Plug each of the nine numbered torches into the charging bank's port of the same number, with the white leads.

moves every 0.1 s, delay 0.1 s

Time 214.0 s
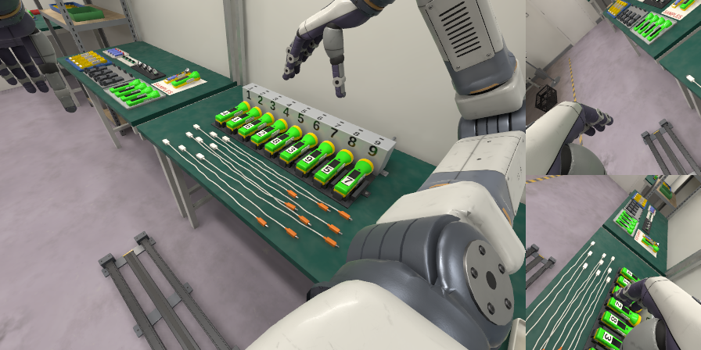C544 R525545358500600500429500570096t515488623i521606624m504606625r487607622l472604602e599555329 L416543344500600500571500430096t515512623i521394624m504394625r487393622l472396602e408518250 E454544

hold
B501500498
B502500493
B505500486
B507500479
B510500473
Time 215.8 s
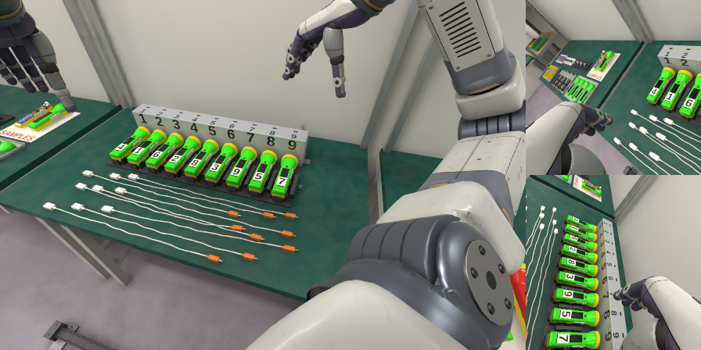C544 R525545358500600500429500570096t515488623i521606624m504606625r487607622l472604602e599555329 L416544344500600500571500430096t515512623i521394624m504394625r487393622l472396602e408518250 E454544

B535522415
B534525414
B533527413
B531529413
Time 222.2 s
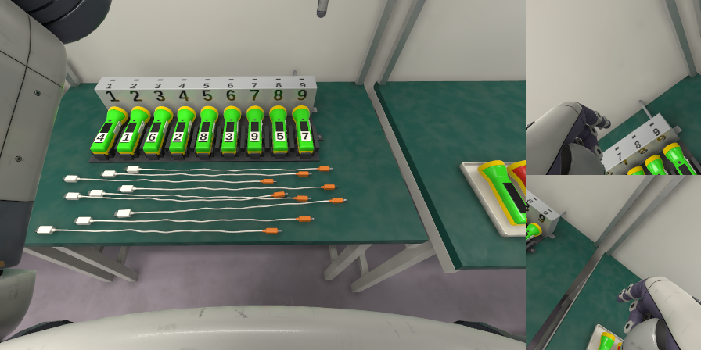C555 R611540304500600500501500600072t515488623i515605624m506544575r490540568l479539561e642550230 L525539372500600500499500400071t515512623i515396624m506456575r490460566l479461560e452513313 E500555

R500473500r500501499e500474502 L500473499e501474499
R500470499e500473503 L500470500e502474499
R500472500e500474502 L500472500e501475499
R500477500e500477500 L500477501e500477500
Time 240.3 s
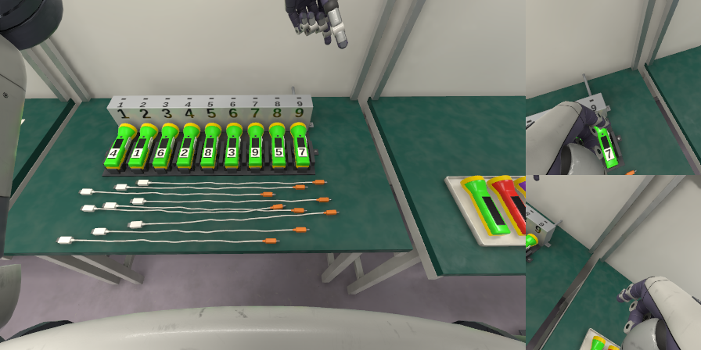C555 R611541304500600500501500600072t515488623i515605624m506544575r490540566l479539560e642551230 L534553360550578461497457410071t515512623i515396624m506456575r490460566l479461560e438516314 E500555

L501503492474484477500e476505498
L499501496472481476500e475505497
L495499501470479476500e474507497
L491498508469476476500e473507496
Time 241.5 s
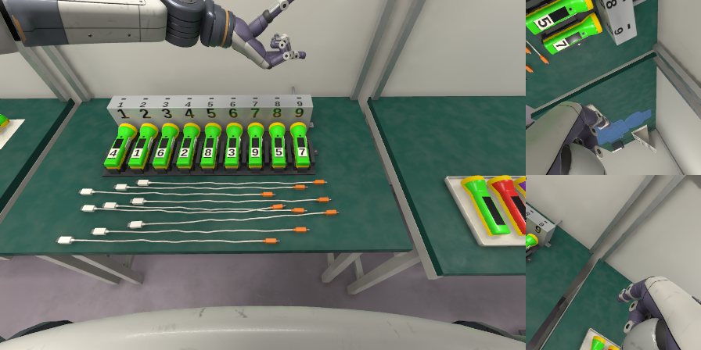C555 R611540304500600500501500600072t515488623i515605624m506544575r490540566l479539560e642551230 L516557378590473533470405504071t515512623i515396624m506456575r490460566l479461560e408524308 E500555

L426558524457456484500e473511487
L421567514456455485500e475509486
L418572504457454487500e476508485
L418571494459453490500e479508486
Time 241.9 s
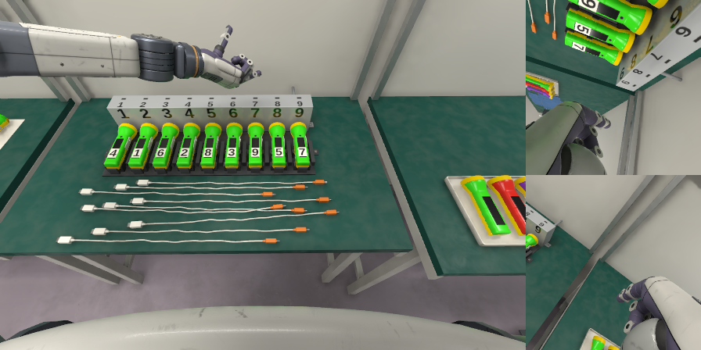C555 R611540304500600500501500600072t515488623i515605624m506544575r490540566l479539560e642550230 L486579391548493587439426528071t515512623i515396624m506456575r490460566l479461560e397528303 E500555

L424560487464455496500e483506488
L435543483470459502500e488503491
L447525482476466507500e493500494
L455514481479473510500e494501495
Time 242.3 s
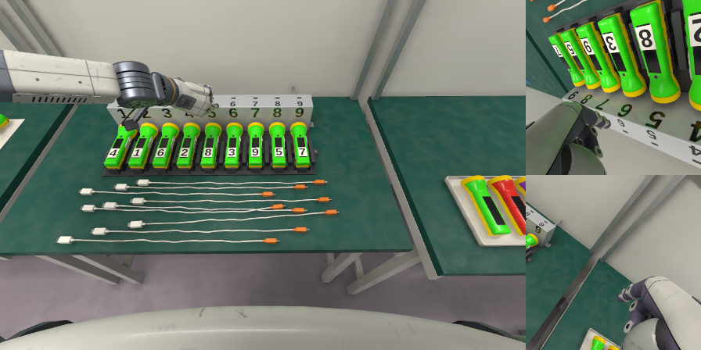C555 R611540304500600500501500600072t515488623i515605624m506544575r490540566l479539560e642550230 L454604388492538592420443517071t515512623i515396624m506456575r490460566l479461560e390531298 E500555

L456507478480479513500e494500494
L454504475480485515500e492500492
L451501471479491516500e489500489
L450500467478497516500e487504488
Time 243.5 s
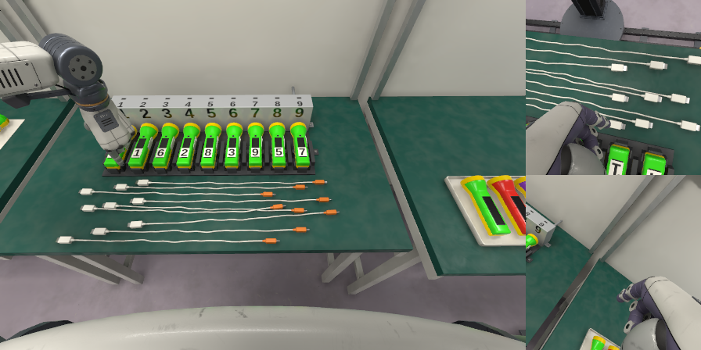C555 R611540304500600500501500600072t515488623i515605624m506544575r490540566l479539560e642550230 L404609348450579536449440561071t515512623i515396624m506456575r490460566l479461560e376534284 E500555

L488491475484510495500
L490491478486509494500
L493493481488508494500
L494494484490507495500
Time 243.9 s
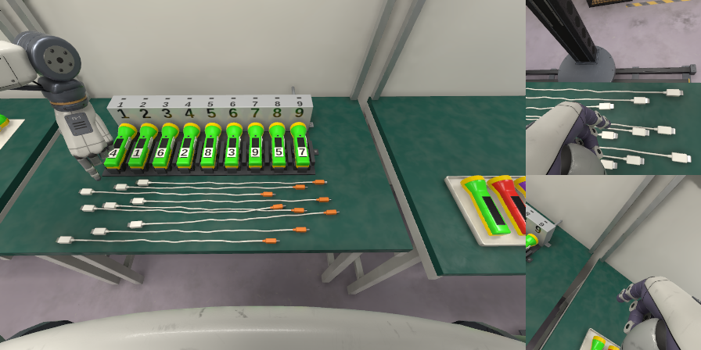C555 R611540304500600500501500600072t515488623i515605624m506544575r490540566l479539560e642550230 L399606337460589524455459579071t515512623i515396624m506456575r490460566l479461560e373535279 E500555

L496495487492505496500
L497496491494503497500
L499498495496502498500
L499499498
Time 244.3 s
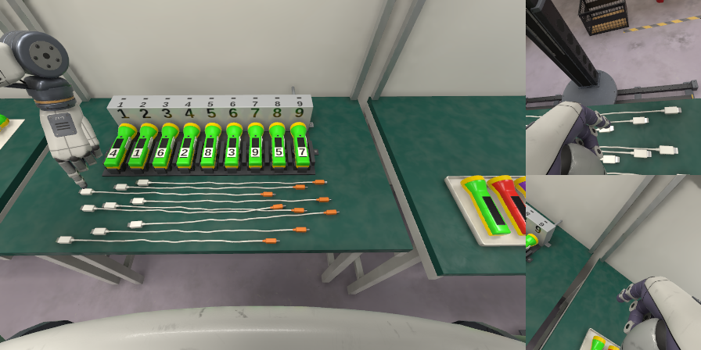C555 R611540304500600500501500600072t515488623i515605624m506544575r490540566l479539560e642550230 L397604331467593516459471587071t515512623i515396624m506456575r490460566l479461560e371536277 E500555

hold
L500500500
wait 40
R500501500
R500502499500499501500
R499503498499497501500
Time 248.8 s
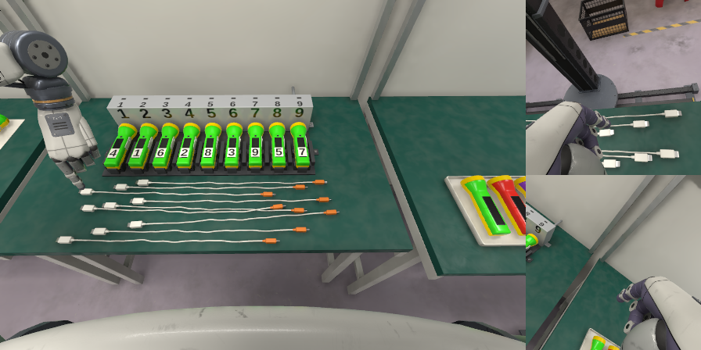C555 R611540304500600500501500600072t515488623i515605624m506544575r490540566l479539560e642550230 L397604330468594515460473587071t515512623i515396624m506456575r490460566l479461560e371536277 E500555

R499504498499496502500
R499505498499495502500
R499507497499495503500e500508498 Le500499500
R498508496498494503500e499510500
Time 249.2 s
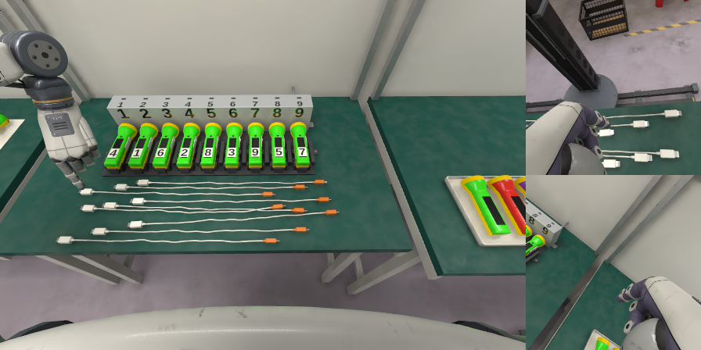C555 R611542303498600499496501600072t515488623i515605624m506544575r490540566l479539560e642552229 L397604330468594515460473587071t515512623i515396624m506456575r490460566l479461560e371536277 E500555

R497509496498492504500
R496510497499491505500
R495511497499490506500e499512495
R494511496500489507500e498515498
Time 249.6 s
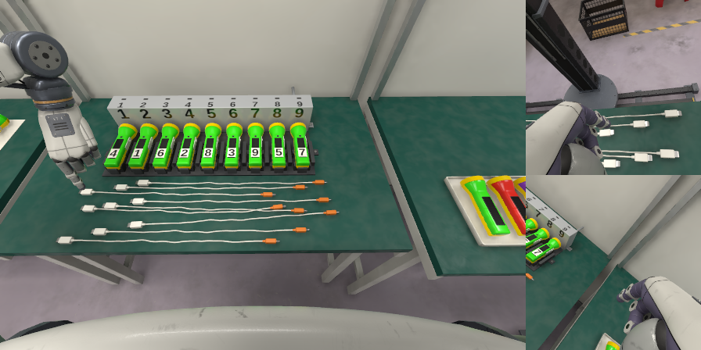C555 R609546302493600496486503599072t515488623i515605624m506544575r490540566l479539560e641556228 L397604330468594515460473587071t515512623i515396624m506456575r490460566l479461560e371536277 E500555

R493511496500488508500e498517498
R491512497501486509500e497517499
R489513498501485510500e497519500
R486512499502484511500e497520501
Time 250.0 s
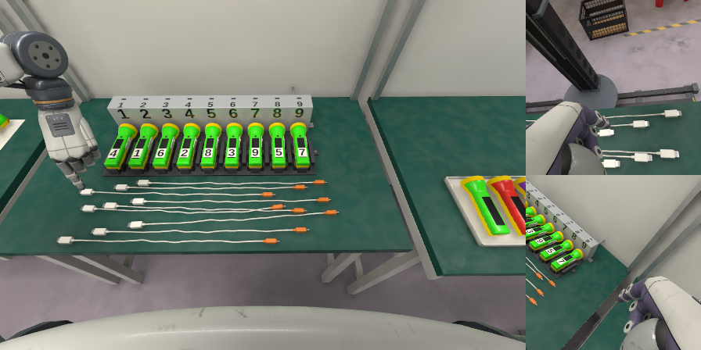C555 R606550300484599494470500595072t515488623i515605624m506544575r490540566l479539560e641562227 L397604330468594515460473587071t515512623i515396624m506456575r490460566l479461560e371536277 E500555

R484512499503483513500e496522503
R483511500504482513500e495524506
R484512502504483513500e494526509
R484514504504483512500e494524510
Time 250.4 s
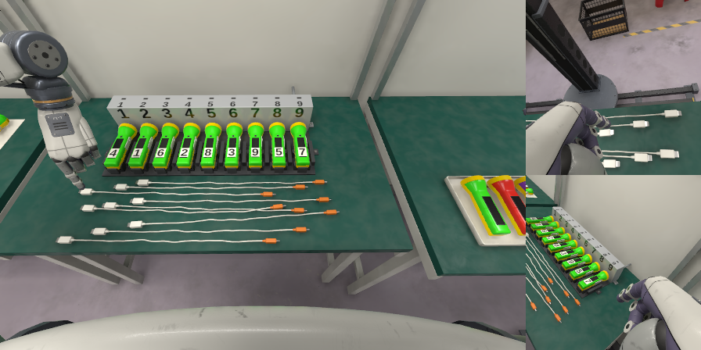C555 R600554300470595493450490586072t515488623i515605624m506544575r490540566l479539560e639570228 L397604330468594515460473587071t515512623i515396624m506456575r490460566l479461560e371536277 E500555

R483516506505483512500e492527513
R481515508505482512500e491527518
R477514509506481512500e490526521
R473512510507480512500e489525524
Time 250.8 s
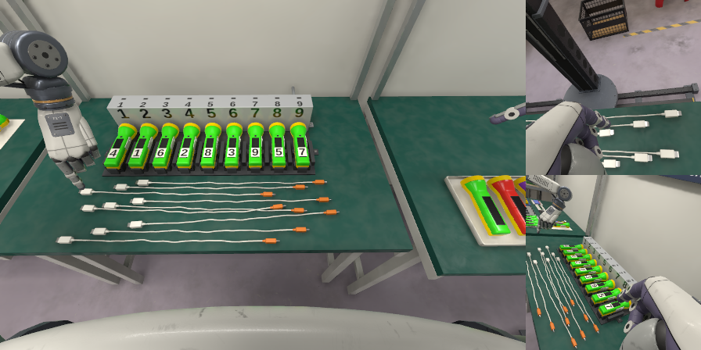C555 R592560302457590490434476571072t515488623i515605624m506544575r490540566l479539560e636580233 L397604330468594515460473587071t515512623i515396624m506456575r490460566l479461560e371536277 E500555

R469510510508479513500e488523527
R466507511508478513500e487521531
R463505512508478513500e486518534
R461504512509478512500
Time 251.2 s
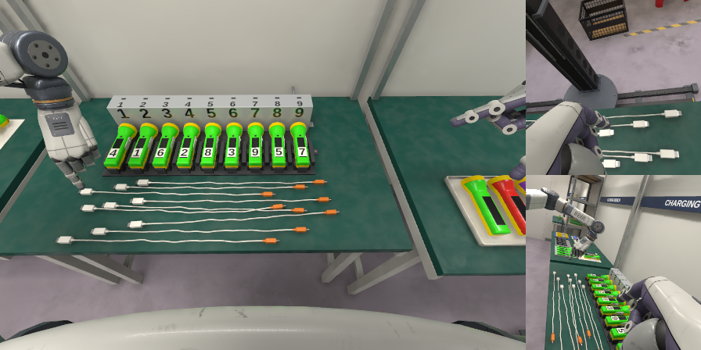C555 R581563305446583485423458547072t515488623i515605624m506544575r490540566l479539560e632588244 L397604330468594515460473587071t515512623i515396624m506456575r490460566l479461560e371536277 E500555

R459505512509478511500
R457504512509477509500e482509540
R455505512509478508500e481505542
R454508513508479505500e481501541
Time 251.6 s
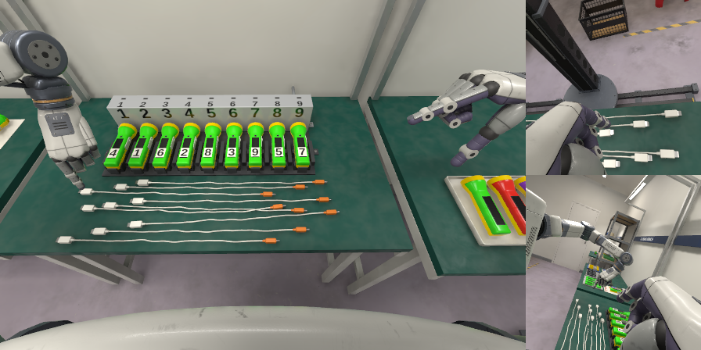C555 R565565310440577477420442517072t515488623i515605624m506544575r490540566l479539560e625594259 L397604330468593515460473587071t515512623i515396624m506456575r490460566l479461560e371536277 E500555

R454514513508481502500e479500540
R453517512508481499500e479495540
R453519510508481497500e478492540
R453518508508481496500e477488540
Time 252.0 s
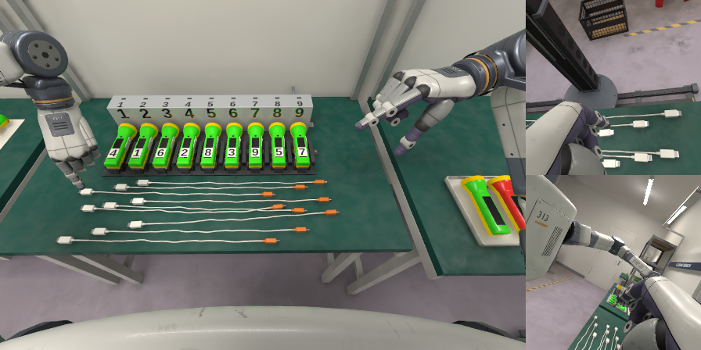C555 R547570315445577469422439488072t515488623i515605624m506544575r490540566l479539560e618593275 L397604330468593515460473587071t515512623i515396624m506456575r490460566l479461560e371536277 E500555

R454518505509481495500e477485538
R457518503509481494500e477482536
R460519501510481493500e477480534
R464520500510482492500e478476532
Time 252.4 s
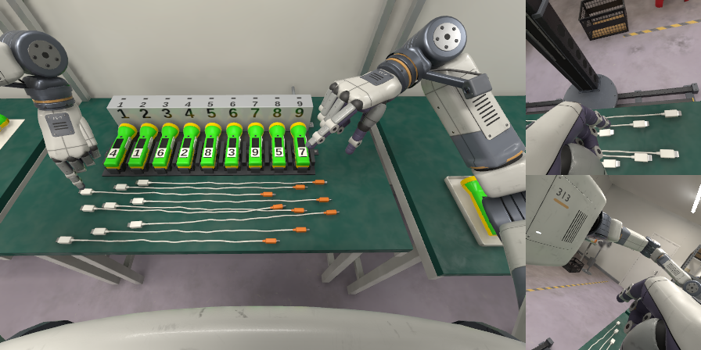C555 R530577317459584465425447461072t515488623i515605624m506544575r490540566l479539560e609588290 L397604330468594515460473587071t515512623i515396624m506456575r490460566l479461560e371536277 E500555

R467521498510482491500e478474530
R472521498509483490500e478472528
R476521499509483490500e478471525
R482521500510484489500e479470522
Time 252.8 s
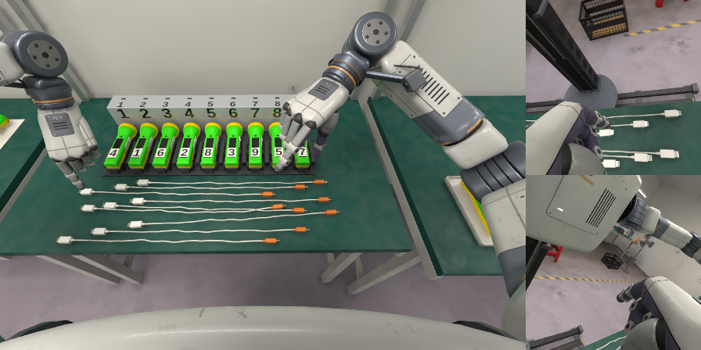C555 R517585317478592468432462437072t515488623i515605624m506544575r490540566l479539560e600578302 L397604330468594515460473587071t515512623i515396624m506456575r490460566l479461560e371536277 E500555

R487521501510485489500e480468520
R492520503509486488500e481470517
R495518505509487488500e481470515
R499516506508488488500e483470512
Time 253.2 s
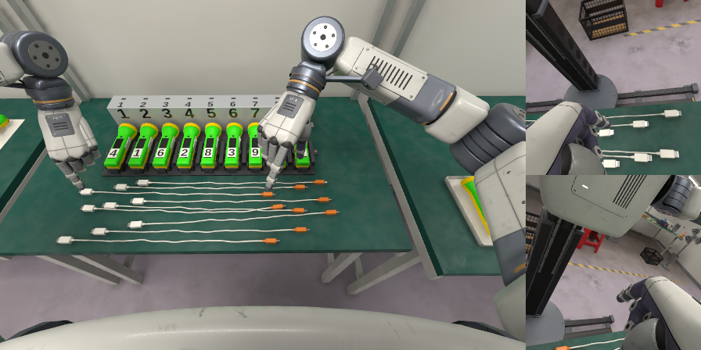C555 R512594318499597478443481420072t515488623i515605624m506544575r490540566l479539560e592566311 L397604330468594515460473587071t515512623i515396624m506456575r490460566l479461560e371536277 E500555

R502515507508489489500e484471510
R505514509507489489500e485472508
R507512510507490489500e484475507
R509509510507492489500e487476505
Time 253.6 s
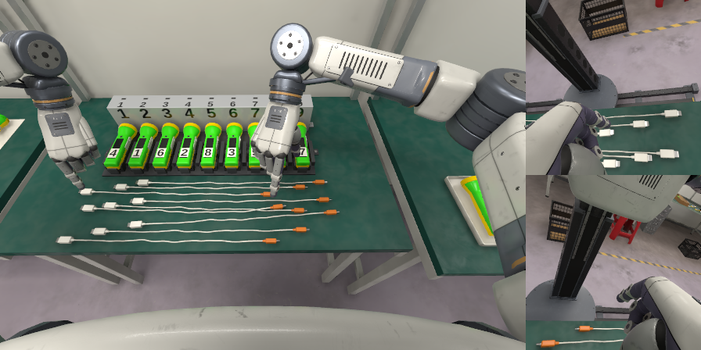C555 R514600321517598489455498411072t515488623i515605624m506544575r490540566l479539560e585555315 L397604330468594515460473587071t515512623i515396624m506456575r490460566l479461560e371536277 E500555

R510507510506493490500e489477504 Le499501499
R511506510505494491500e489480503
R510505510505494492500e490482502
R509502510505495493500e492483501
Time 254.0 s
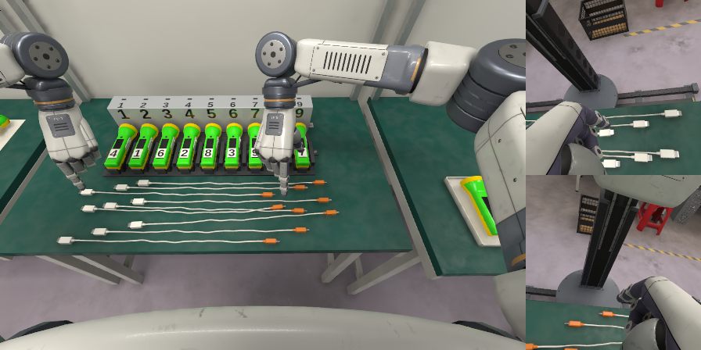C555 R518604325531595499465511407072t515488623i515605624m506544575r490540566l479539560e580547317 L397604330468594515460473587071t515512623i515396624m506456575r490460566l479461560e371536277 E500555

R509502509504496494500e492485501
R508501507503497495500e493489501
R506501505502498496500e496492500
R504500504502498497500e497494500
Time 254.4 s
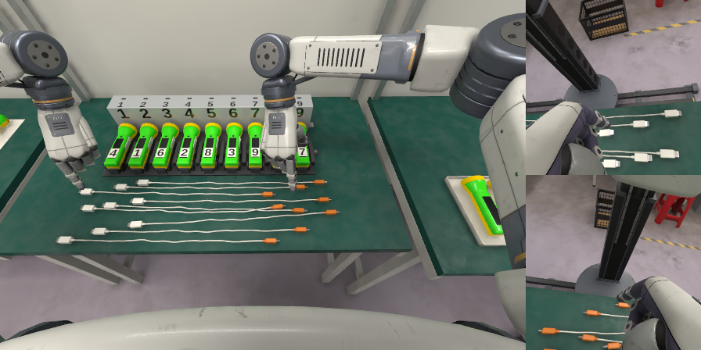C555 R522604329539592506471518406072t515488623i515605624m506544575r490540566l479539560e577541317 L397604330468594515460473587071t515512623i515396624m506456575r490460566l479461560e371536277 E500555

Re498496500
R501500501
hold
hold
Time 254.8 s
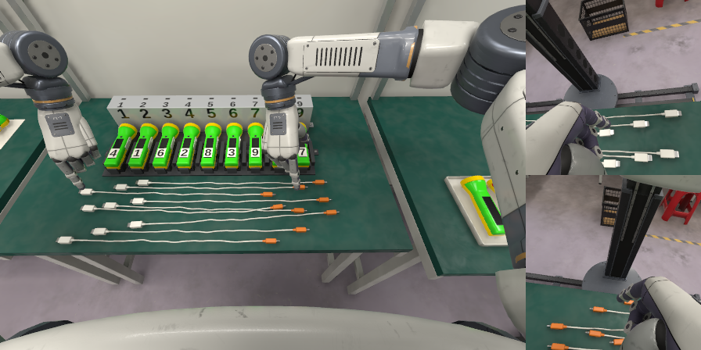C555 R523604330542591508474521406072t515488623i515605624m506544575r490540566l479539560e577539317 L397604330468594515460473587071t515512623i515396624m506456575r490460566l479461560e371536277 E500555

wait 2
R500502498499499499500t500505501i500495501 L500503498499501501500t500499500i500501500
R500506496498498498500t500511502i500490502 L500506496498503502500t500491503i500510503m500500499r500500499l500500499
R500513491497497496500t500508501i500490501 L501512491495505505500t500496501i500504501r499500500
R499519487495496495500t500511500i500488500 L501518487493507507500t500487501i500508500
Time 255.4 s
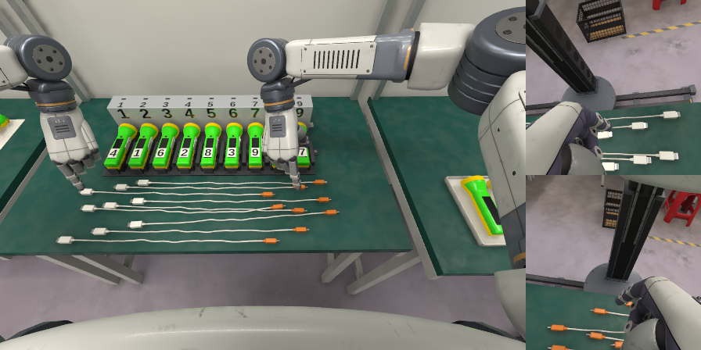C555 R523605329543590508475520405061t515495625i515598625m506544575r490540566l479539560e576540317 L397605330466593514462473589063t515508624i515404627m506456574r490460566l479461559e371537278 E500555

R499526481493494493500t500510500i500488500 L502525483490509509500t500488500i500505499
R499530478492492492500t500511500i500487500e482518504 L502528481489511511500t500489500m500500501
R499535475491490491500t500512500i500487500e478522505 L502530479488512512500t500490500i500506499r501500500l501500500e511506518
R499537475490490491500t500511500i500488500e476525503 L501530479488512512500t500490500i500509500e513506520
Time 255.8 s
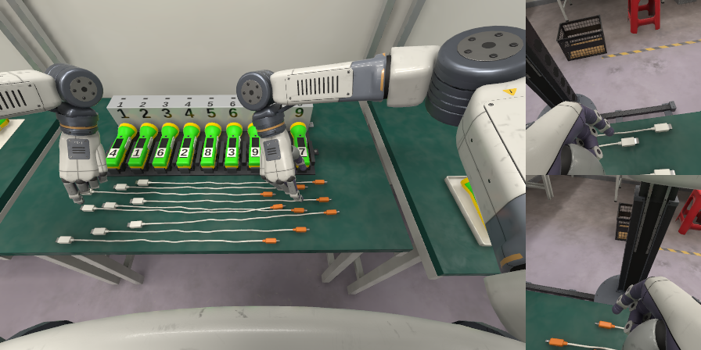C555 R523615322551586504485513402042t515507625i515583625m506544575r490540566l479539560e571545319 L397614322456589507477481596047t515495625i516410626m506457574r489460566l478461559e374538282 E500555

R499539478491492492500t500510500i500488500e478529502 L502531480489512511500t500490500i500510500e515509523
R500540482493493493500t500509500i500489500e479530500 L502535481489511511500t500491500i500510500e517515524
R500537489495495495500t500509500i500490500e481527499 L502538486491509509500t500491500i500511500e518519524
R500530496497497497500t500510500i500495500e490514498 L501539492493507507500t500491500i500512500e519521522
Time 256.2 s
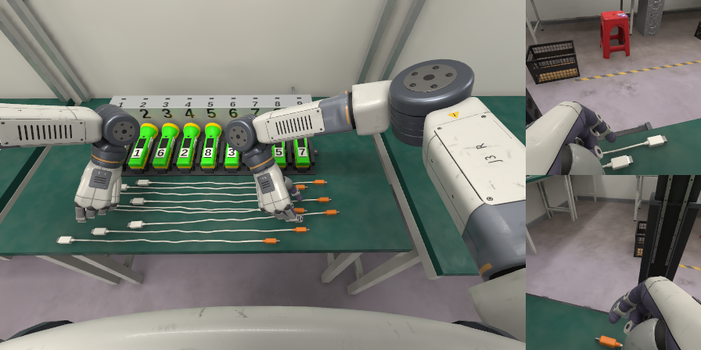C555 R523631313559580500497502400022t515519625i515569625m506543575r490540566l479539560e562557320 L397627315443582502495494600030t515484625i516422626m506456575r490460566l479461559e380543291 E500555

R499521499498498498500t500500499i500499500e490514498 L501532496495504504500t500491500i500506500
R499513500t501512497i502486496m500500498r500500498l500501499 L501520499497502502500t500497499i500505499
R499506500t500504500i500499500m500500499r500500499l500501500 L500509500t500497499i500506499
Rt501516496i502486495m500500499r500500499l500500499 Lt501490498i501513497m500500497r500499498l500499498
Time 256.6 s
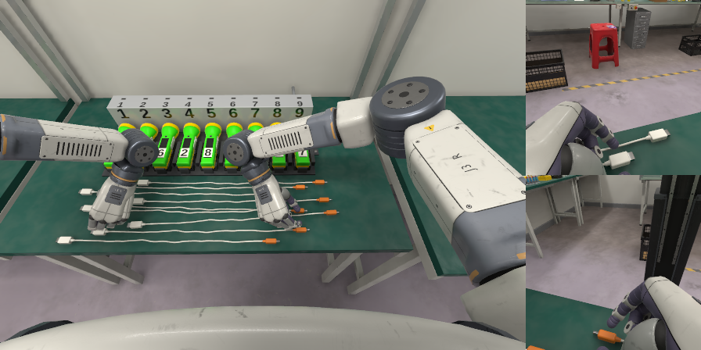C555 R523638313562579499500499400009t516528623i516559624m506544574r490540566l479539559e557563319 L397638313438579500500500600017t515475624i516431625m506456575r490460566l479461559e386549298 E500555

Rt503530488i505475487m500500497r500500497l500500498 Lt499498500i499500500m500500499r499500500l500500501
Rt500502500i500499500m500500501r500500501l500499500 Lt500491498i500507498m500500499r500500499l500500499
Rt501507498i501495499m500500499r500500499l500500499 Lt499504501i499494501m500500501r500500501l500500501
Rt499489504i498514505m500500502r500500502l500500502 Lm500500501r500500501
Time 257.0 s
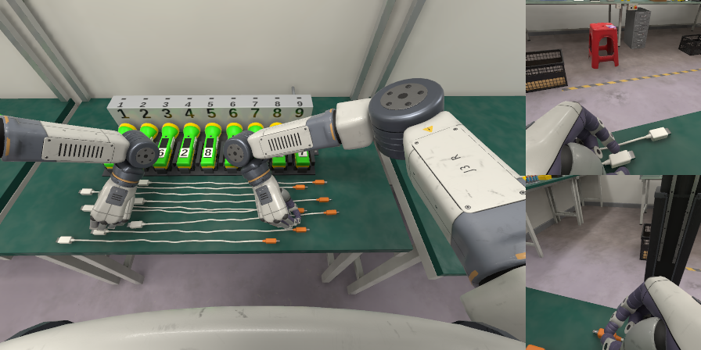C555 R523638313561579500500500400000t516539621i517552622m506543573r490540565l479539558e557564319 L397639313439579500500500600006t515469623i516439624m506456573r490460565l479461559e386550298 E500555

Rt499490503 Ll500500501
Rt499490503m500500502
hold
hold
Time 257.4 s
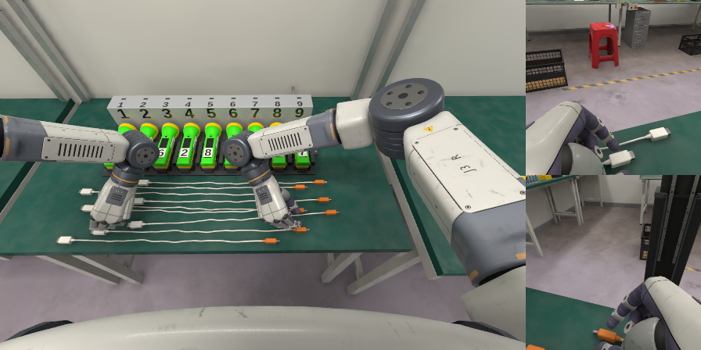C555 R523638313561579500500500400009t515530624i516563625m506544574r490540566l478539560e557563319 L397639313439579500500500600014t515473624i515434625m506456574r490460566l478461559e386550298 E500555

hold
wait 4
R502504497 L498503497
R503509494 L496508493
R506517490500500501500 L493516489500501501500e493512493
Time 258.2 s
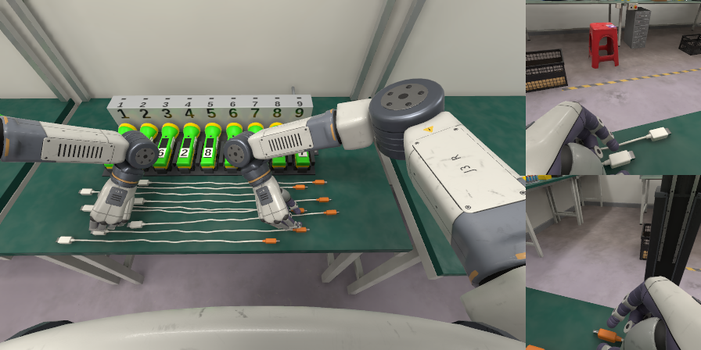C555 R523639313561579500500500400010t515529625i516564626m506544575r490540566l478539560e557564319 L397639313439579500500500600014t515474624i515434625m506456574r490460566l478461560e386550298 E500555

R506521488 L492521488e492519491
R505521491 L494520491e495518494
R501515496 L497515496
R500509499 L499509499
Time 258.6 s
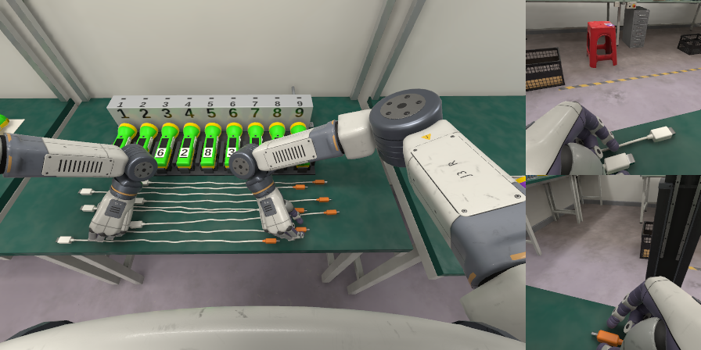C555 R525646309561579500500500400010t515529625i516564626m506544575r490540566l478539560e559567318 L394646309438578500501500600014t515474624i515434625m506456574r490460566l478461560e384555296 E500555

hold
hold
Rt499506500i500495500 L500501500t499495500i500503500
R501500501 L500500500
Ri500494500 Lt499494500i500503500
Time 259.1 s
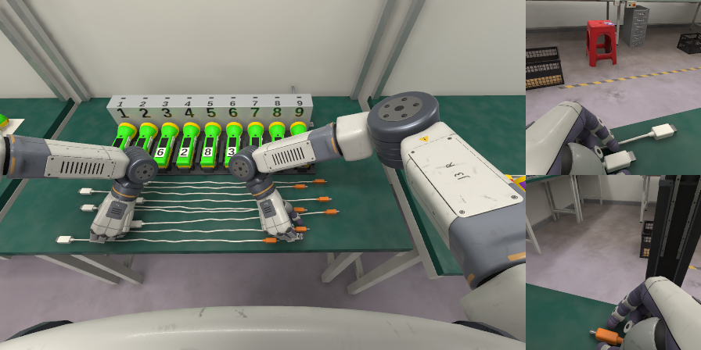C555 R525647309561579500500500400009t516529625i516564626m506544575r490540566l478539560e559569318 L394647309438578501501500600013t516473624i515434625m506456574r490460566l478461560e384556296 E500555

Rt499507499i501494500 Lt499494499i500504500
R500500499t499507499i501494500 Lt499494499
Rt499503499i500497499 Lt499495500i500504501
Rt500507498i501494498m500500499r500500499l501500499 Lt499499500i500501500
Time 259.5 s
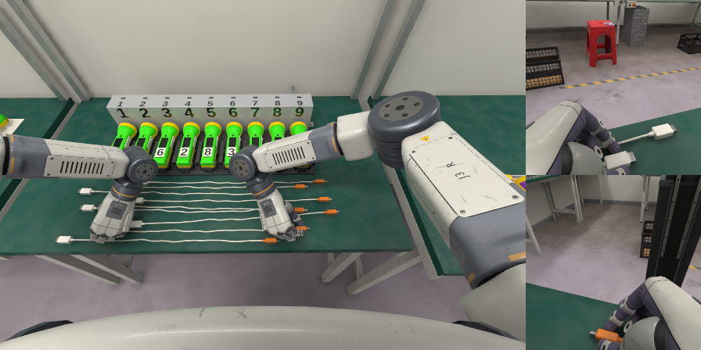C555 R525647309561579500500500400002t516534625i516558626m506544575r490540566l478539560e559568318 L394647309438578501501500600006t516468624i515438625m506456574r490460566l478461560e384556296 E500555

Rt500512496i502489496m500500497r500500497l501500497 Lt500495498i501505498m500500499r500500499l500500499
Rt500509497i501492497 Lt500490496i501509496m500500497r500500497l501500497
R500499500i501492497m500500497r500500497 L499497500501499499500t500488496i501510496
R500497500501501501500m500500497r500500497l501500498 L500491500t500493498i501506498m500500497r500500497
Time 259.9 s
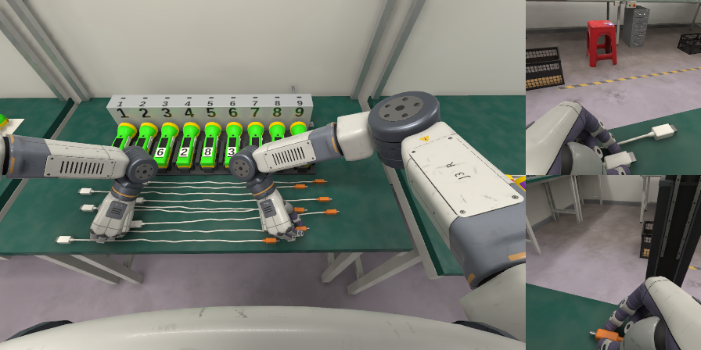C555 R525647309561579500500500400001t516535625i516557626m506544572r490540564l479539557e559568318 L394647309438578501501500600005t516467624i516439625m506456573r490460565l478461559e384556296 E500555

R500492500t500509497m500500497l501500498 L501481501503497497500m500500497r500500497l501499497
R500486500502502502500m500500497r500500497l501500498 L503469502505495495500m500500497
R502480500502503502500m500500497r500500497l500500498e512483502 L509459505507492493500m500500497r500500497
R503474501503504503500e515476503 L519454510509491491500m500500497r500500497l500500498
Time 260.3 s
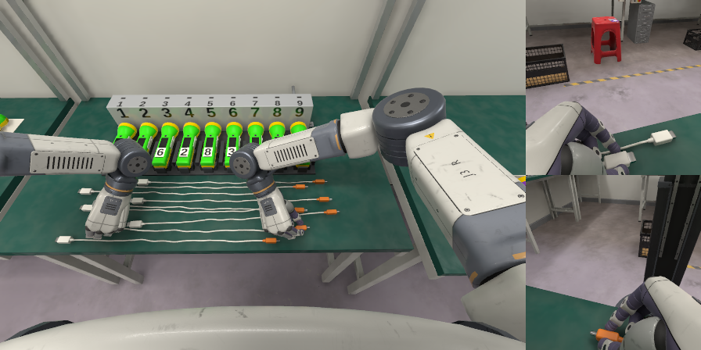C555 R525644308560580500498501400001t516535624i516557626m506544569r490540561l479539555e561567318 L395640309441581501497496600004t515467624i516439625m506456569r490460561l479460555e380552292 E500555

R506469503504504504500t501508498i501491497m500500497r500501498l500500498e520475502 L529455515510490490500
R510466505506505506500e529473500 L536458518510490489500t501491498i501508498m500500497r500499497l500500498
R514464508506507507500m500500497r500501498l500501498e536471497 L540460521510489489500t501490497i501510497m500500497l500499498
R517466510507508507500 L541463521510489489500t502488496i502512496
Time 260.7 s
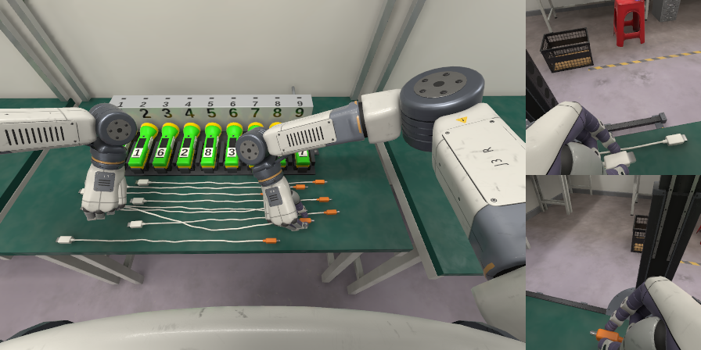C555 R527634310555583502493507400001t516535624i516557626m506544566r490540558l479539553e569557319 L405624314452588505483485597004t515467624i516439625m506456566r490460558l479460553e377544287 E500555

R520467511507508507500 L541463521510489490500t502486495i502514495m500499498r499499499
R521468511507507507500m500501499r499502499l500501499 L540463521510490490500t502485495i503515495l500499499
R521469512507507507500 L540463521510490490500t502484494i503516494m500499499r500499499
R521469512507507507500e537477484 L541464521510490489500t501487496i502514495r500498499e507485505
